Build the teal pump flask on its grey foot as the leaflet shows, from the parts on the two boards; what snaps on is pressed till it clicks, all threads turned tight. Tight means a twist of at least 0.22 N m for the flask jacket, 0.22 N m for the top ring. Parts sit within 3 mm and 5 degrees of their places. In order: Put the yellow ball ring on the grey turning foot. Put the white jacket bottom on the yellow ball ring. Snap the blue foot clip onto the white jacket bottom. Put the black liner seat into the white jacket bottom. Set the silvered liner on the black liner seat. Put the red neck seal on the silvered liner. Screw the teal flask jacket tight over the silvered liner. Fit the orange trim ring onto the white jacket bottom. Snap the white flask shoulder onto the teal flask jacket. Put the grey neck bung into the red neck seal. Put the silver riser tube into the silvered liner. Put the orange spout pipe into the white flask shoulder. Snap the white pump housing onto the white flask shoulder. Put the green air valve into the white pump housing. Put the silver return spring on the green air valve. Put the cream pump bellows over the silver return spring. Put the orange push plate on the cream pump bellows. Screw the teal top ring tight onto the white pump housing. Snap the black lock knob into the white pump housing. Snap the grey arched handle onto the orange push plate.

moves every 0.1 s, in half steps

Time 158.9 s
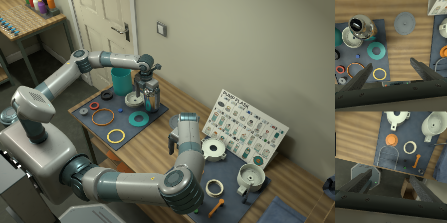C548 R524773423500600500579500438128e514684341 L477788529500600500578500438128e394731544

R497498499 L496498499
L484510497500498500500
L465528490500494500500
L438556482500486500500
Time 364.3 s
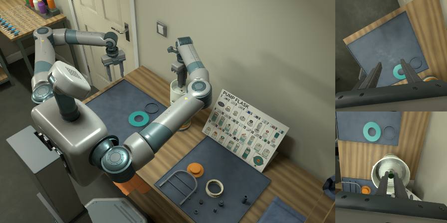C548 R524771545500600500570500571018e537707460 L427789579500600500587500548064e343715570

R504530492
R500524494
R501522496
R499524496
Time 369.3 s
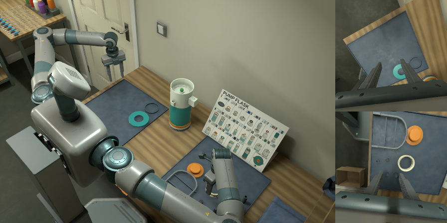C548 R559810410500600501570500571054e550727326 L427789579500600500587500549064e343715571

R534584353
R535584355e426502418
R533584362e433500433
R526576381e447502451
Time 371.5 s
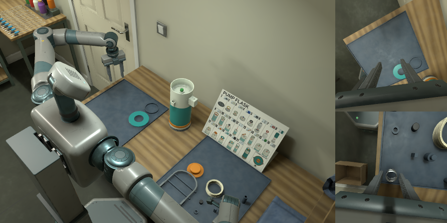C548 R568845375500600499570501571054e539729312 L427789579500600500587500548064e343715571

R498498501500500500497
hold
R500498500500500500497
hold
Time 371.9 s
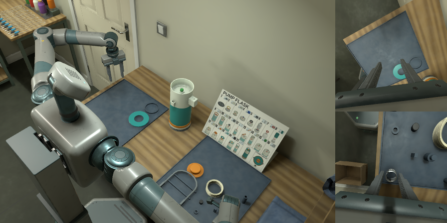C548 R568845375500600499570501571048e539729312 L427789579500600500587500549064e343715571

R497498499500500500497
R497498499
R497498499502500499497
hold
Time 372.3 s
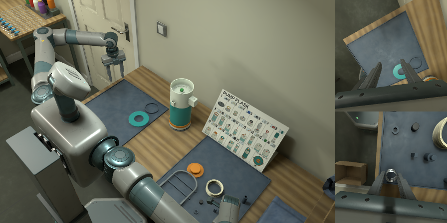C548 R568845375500600500570501571042e539729312 L427789579500600500587500549064e343715571

R497498499500500500497
hold
R498498501500500500497
hold
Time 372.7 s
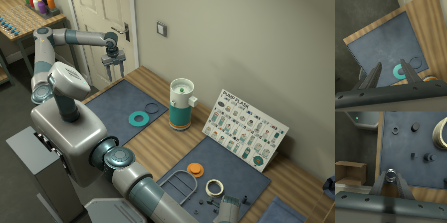C548 R568845375499600500570501571037e539729312 L427789579500600500587500549064e343715571

R498498501499500498497
hold
hold
hold
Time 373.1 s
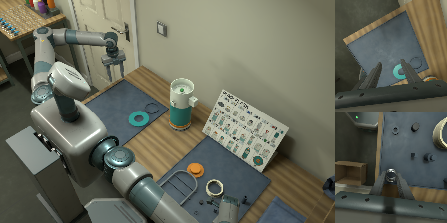C548 R568845375500600499570500571037e539729312 L427789579500600500587500549064e343715571

hold
R498474501
R497448505
R493416525
R484394549
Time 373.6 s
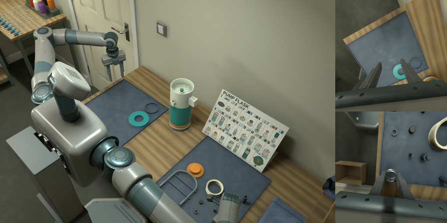C548 R568839376500600499570500571037e537728310 L428789579500600500587500548064e343715571

R478384576
R471382597
R468388613
R466394621
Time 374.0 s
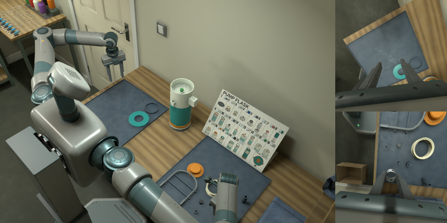C548 R564820390501600500570500571037e540727313 L427789579500600500587500549064e343715571

R466400626
R463404629
R461410631e576482610 Le504500501
R461412636e576474623
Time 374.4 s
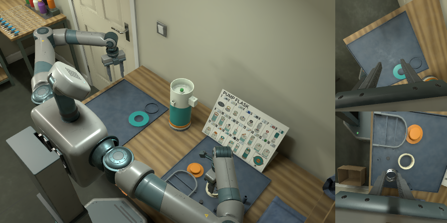C548 R559805411500600499571500571037e551727327 L428789579500600500587500548064e343715571

R461416638e573464632
R461418638
R461422638
R460424640
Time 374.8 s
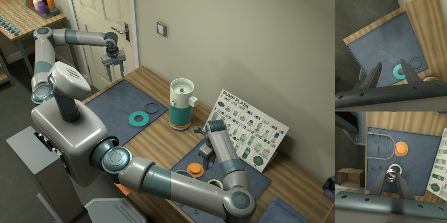C548 R553792433500600499570500571037e562721349 L427789579500600500587500549064e343716571

R460426642
R458428643
R458430643e518452658
R457432643
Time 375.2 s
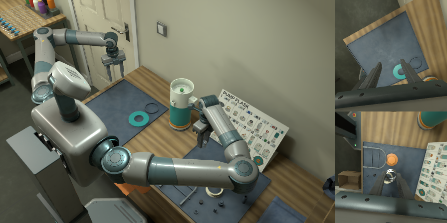C548 R547780457500600499570501571037e567714375 L427789579500600500587500549064e343716571

R459432645
R457436645
R458438647
R458442647e468460652
